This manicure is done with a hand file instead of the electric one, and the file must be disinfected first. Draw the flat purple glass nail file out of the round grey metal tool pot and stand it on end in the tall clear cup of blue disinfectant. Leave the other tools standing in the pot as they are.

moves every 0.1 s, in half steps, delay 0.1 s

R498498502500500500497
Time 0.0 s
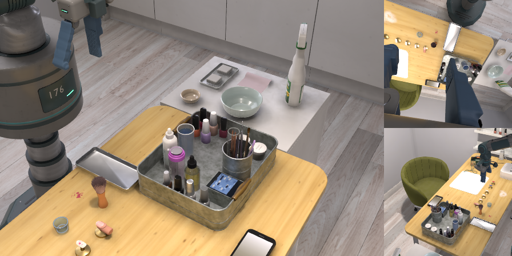C540 R440645492500600500557500582090e383542558

R510500501500494500500
R526504501500484500489
R550508499500470500500
R572512497500458500491
R592518497500446500500
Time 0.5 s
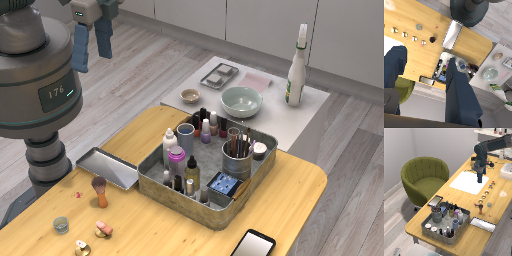C540 R450647491500600500538500592070e390545554

R606522495498436500490
R612526497498432500500
R614528497498430500491
R614530495498430500500
R614530493498430500490
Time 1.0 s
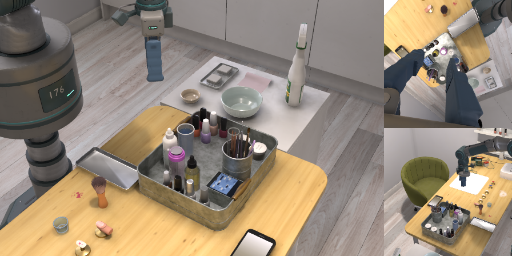C540 R480654489498600498477501597051e411556544

R612534493498432502500
R610538495498432502490
R610542495496430504500
R608546493496430504488
R604554494497430506500
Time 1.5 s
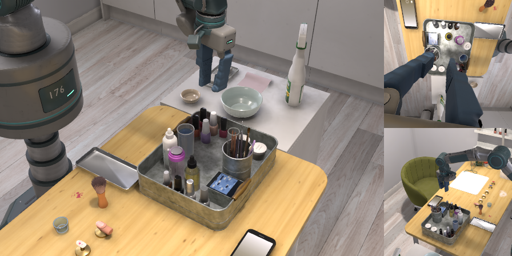C540 R510665487495600495423499564018e434578538

R600560492497432506500
R588564493497436506500
R572568495499440508500
R546564495499450506500
R522558500498462504500
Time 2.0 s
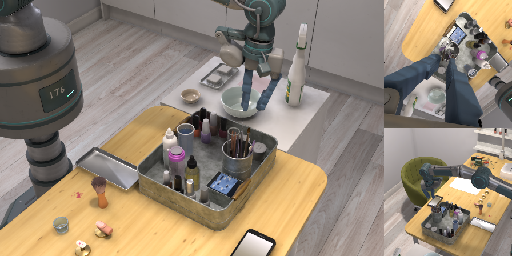C540 R532683485491599490401492512018e453613535

R506540501498474504500
R498528500498482502500
R496518500498488500500
R494506501
R494500501500498500500
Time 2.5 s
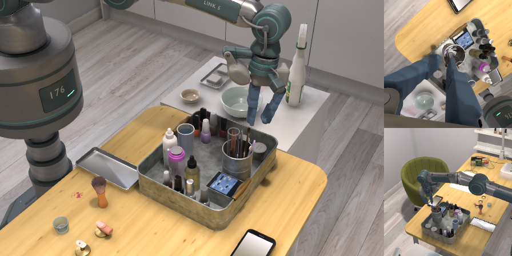C540 R534690485490599487401490496018e455619535

R494498501
hold
R494498503
hold
hold
hold
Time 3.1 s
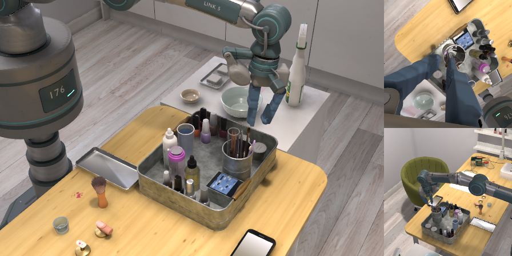C540 R534690485490599488401490496018e455620535

R492516501500498500500
R492538499
R491554495502498500500
R491558495502498500500
R489550495
R490538497
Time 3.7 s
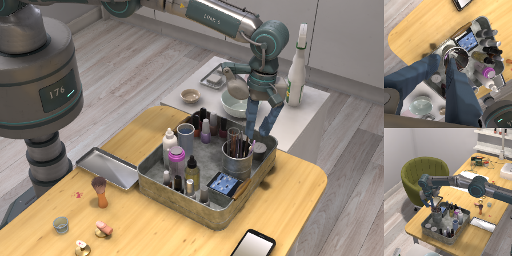C540 R533703483490599488401489494018e455625534

R492522499
R494514501
hold
hold
R494496503500498500482
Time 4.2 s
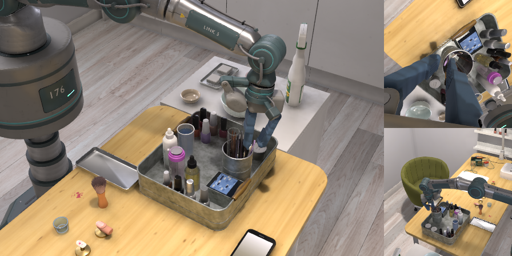C540 R532708483490599488401489494018e455627533

hold
hold
hold
hold
hold
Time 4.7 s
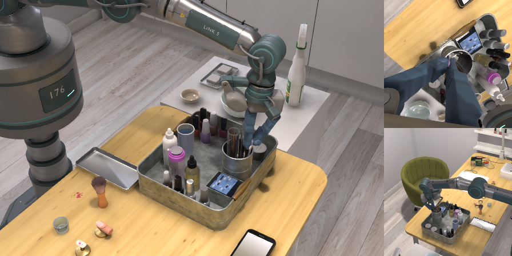C540 R532708483490599488401489494002e455627533

hold
hold
R496488502
R498474504502502498500
R499452506
R494434505500500498500
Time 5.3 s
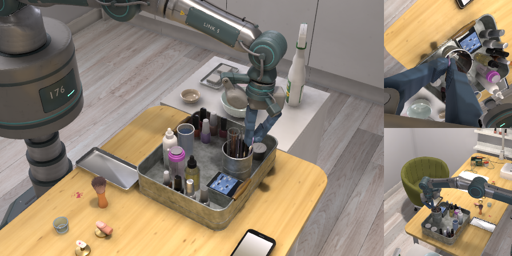C540 R533703483491599489401490494001e455624533

R490416501499500494500
R486404497499500492500
R483400494501500490500
R483402496501500492500
R478402502499500492500
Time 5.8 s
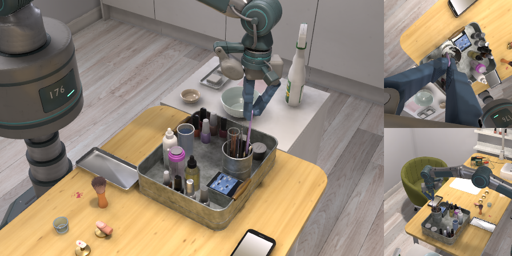C540 R530679482498599489400497494001e449602535

R469408513499500492500
R447430531501500490500
R426456546501500492500
R413478555499500492500
R411492559499500492500
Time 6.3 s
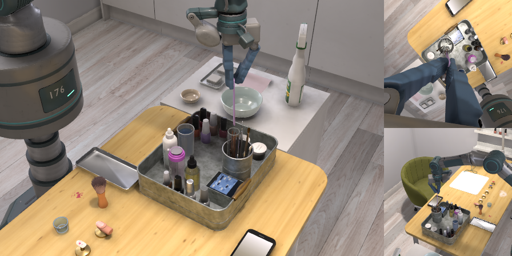C540 R516664491507599487400506494001e431572543

R411500559501500492500
R411502557501502494500
R411510557501502494500
R415518557501500494500
R430532547
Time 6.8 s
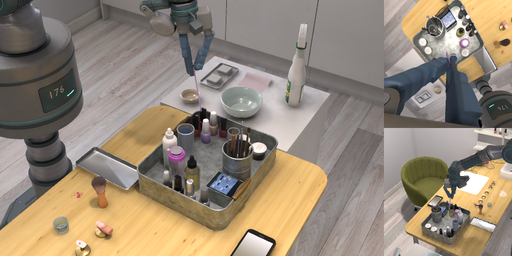C540 R493667507515598487401514494001e412554554

R451542533
R472544519
R483540512
R491528507
R496516502
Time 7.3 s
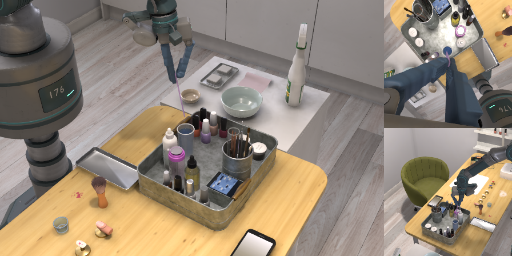C540 R486678512514598488401514495001e412553554

hold
R498500500
hold
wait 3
R496494500
hold
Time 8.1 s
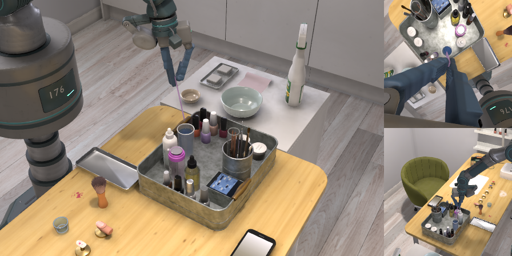C540 R486678512514598488401514494001e412554554

hold
hold
R498522500
R500548500
R500570500
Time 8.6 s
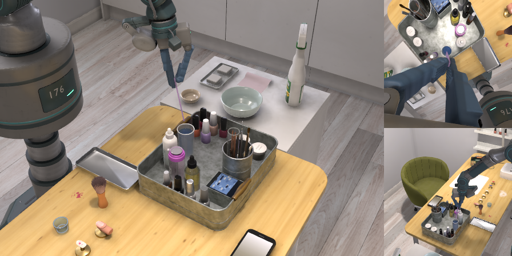C540 R486683512514598488401513495001e415556553

R500580500
R498584500
R496576502
R496558502
R498540502
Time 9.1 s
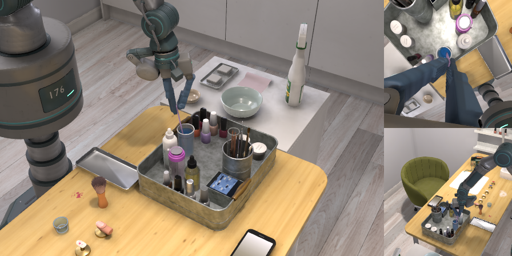C540 R486704512514598488401513494001e426565547

R498522500
R498510500500500500514
R498502500
R498500500
hold
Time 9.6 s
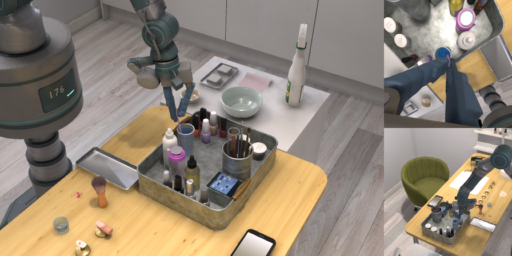C540 R486708512514598488401513494001e428567546

hold
hold
hold
hold
hold
hold
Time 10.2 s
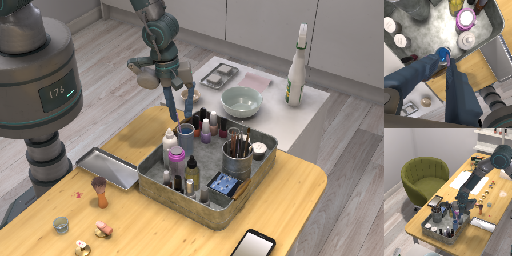C540 R486708512514598488401513494020e428567546

R494486501
R488470501
R484452500
R482438500500500500540
R484428500500500500540
